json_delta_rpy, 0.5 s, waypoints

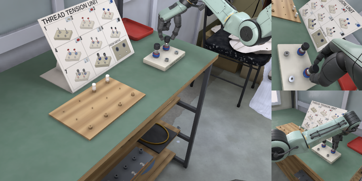R 679 -86 96, 0 0 -100, 68 73 0, 19, tips 17 29 149, 23 80 150, 8 54 84, -13 50 74. Camera 4 1029 721, 48 -64 -59, -77 -63 6

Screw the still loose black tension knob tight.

{"arm": {"position": {"x": 0.3, "y": -0.2, "z": -0.3}, "grip": 0.00, "thumb": {"thumb_x": -10.6, "thumb_y": 16.2, "thumb_z": -0.8}, "index": {"index_x": 11.5, "index_y": -15.8, "index_z": -1.9}, "middle": {"middle_x": 0.0, "middle_y": 0.0, "middle_z": -0.4}, "ring": {"ring_x": 0.0, "ring_y": 0.0, "ring_z": 0.1}}}
